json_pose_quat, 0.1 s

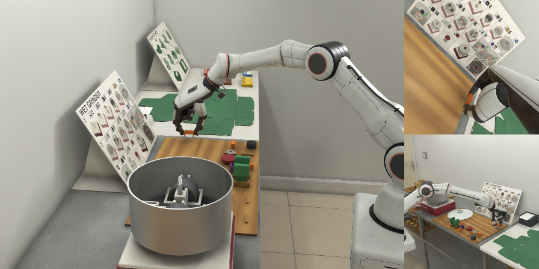R 792 -328 827, 3 -14 -99, 97 26 0, 15, tips 22 40 176, 21 93 178, 9 61 93, -14 58 82, -30 58 74. Base. Camera 266 1207 1541, 27 -87 -41, -95 -30 1
{"arm": {"position": [0.792, -0.328, 0.827], "rotation": [0.055, 0.607, 0.792, -0.043], "gripper": 0.015, "thumb": [0.022, 0.040, 0.176], "index": [0.021, 0.093, 0.178], "middle": [0.009, 0.061, 0.093], "ring": [-0.014, 0.058, 0.082], "little": [-0.030, 0.058, 0.074]}, "base": [0.000, 0.000, 0.000]}

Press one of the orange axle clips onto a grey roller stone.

{"arm": {"position": [0.784, -0.307, 0.860], "rotation": [0.054, 0.607, 0.792, -0.044], "gripper": 0.000, "thumb": [0.023, 0.052, 0.173], "index": [0.023, 0.081, 0.175], "middle": [0.009, 0.062, 0.090], "ring": [-0.014, 0.060, 0.080], "little": [-0.030, 0.059, 0.073]}}
